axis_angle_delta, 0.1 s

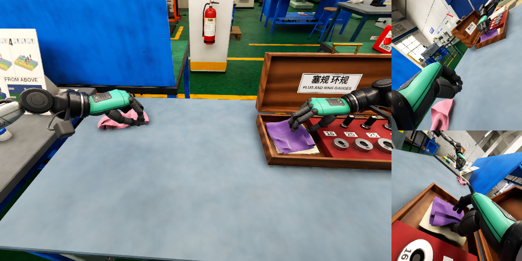R 580 -302 48, 1 42 -91, 0 91 42, 32, tips 15 23 124, 23 70 125, 6 70 125, -10 40 66, -21 40 59. L 517 204 111, 27 -31 -91, -59 70 -41, 0, tips 17 -44 123, 24 -53 125, 6 -50 125, -10 -41 61, -21 -40 55. Base. Head 4 36. Camera 149 6 443, 72 6 -70, 7 -100 -1

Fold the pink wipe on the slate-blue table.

right position: 0.0 -0.3 0.3; gripper: 3.3; thumb: 0.0 0.0 0.0; index: 0.0 0.1 0.0; middle: 0.0 0.1 0.0; ring: 0.0 0.0 -0.1; little: 0.1 0.0 -0.1
left position: 0.0 0.0 0.0; thumb: 0.1 -0.2 -0.1; index: 0.0 0.2 0.0; middle: 0.0 0.2 -0.1; ring: 0.0 0.0 0.0; little: 0.0 0.0 0.0
base: 0.0 0.0 0.0
